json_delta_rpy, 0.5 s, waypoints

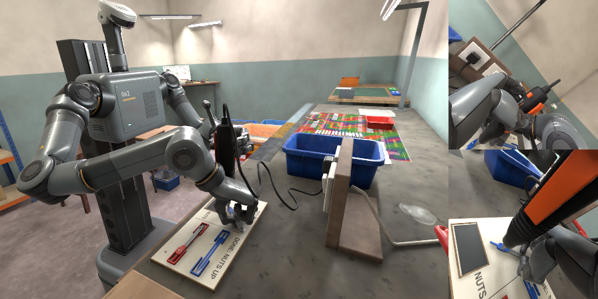R 644 -266 12, -1 -1 -100, 84 54 -2, 0, tips 17 34 108, 24 53 109, 6 45 63, -13 39 58. L 600 -226 185, 14 -99 1, -99 -14 -5, 37, tips 18 -20 124, 26 -74 125, 6 -74 124, -13 -37 60. Base. Camera 816 -664 370, -42 83 -37, 90 43 -5

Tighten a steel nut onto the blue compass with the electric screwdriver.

{"right": {"position": {"x": -0.1, "y": 0.0, "z": -0.4}, "thumb": {"thumb_x": 1.4, "thumb_y": 7.9, "thumb_z": -3.6}, "index": {"index_x": -1.0, "index_y": -7.5, "index_z": -4.8}, "middle": {"middle_x": 0.0, "middle_y": 0.0, "middle_z": -0.1}, "ring": {"ring_x": -0.2, "ring_y": 0.5, "ring_z": -0.1}}, "left": {"position": {"x": -0.3, "y": -0.1, "z": 0.8}, "rotation": {"roll": -0.1, "pitch": 0.0, "yaw": 0.0}, "grip": 0.23, "thumb": {"thumb_x": 4.7, "thumb_y": -36.5, "thumb_z": -12.3}, "index": {"index_x": -2.0, "index_y": 18.0, "index_z": -4.1}, "middle": {"middle_x": 0.0, "middle_y": 16.7, "middle_z": -5.7}, "ring": {"ring_x": -0.3, "ring_y": 0.1, "ring_z": 0.0}}}
